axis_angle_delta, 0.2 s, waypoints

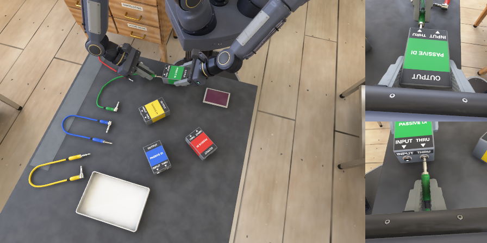R 227 -416 26, 42 65 -63, 84 -54 0, 11. L 281 -306 42, -41 -64 -64, -84 54 0, 65. Camera 726 -466 766, -33 13 -93, 35 94 1

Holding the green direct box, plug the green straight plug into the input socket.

right position: 0.5 -1.7 0.9; rotation: -0.79 0.57 0.23 1.0; gripper: 0.0
left position: 1.4 0.2 0.3; rotation: -0.26 0.08 0.96 4.8; gripper: 5.5
